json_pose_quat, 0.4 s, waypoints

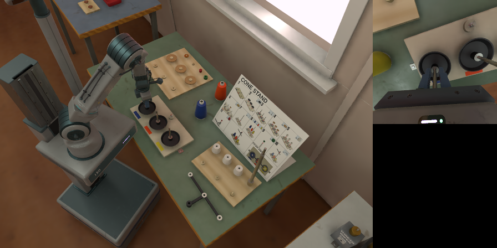R 105 376 69, 0 0 -100, 80 -60 0, 21. Base. Camera 787 -326 1236, -30 49 -82, 85 52 0
{"arm": {"position": [0.105, 0.376, 0.069], "rotation": [0.000, -0.893, -0.449, -0.003], "gripper": 0.021}, "base": [0.000, 0.000, 0.000]}

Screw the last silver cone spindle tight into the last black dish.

{"arm": {"rotation": [0.001, -0.903, -0.430, -0.002], "gripper": 0.000}, "base": [0.000, 0.000, 0.001]}
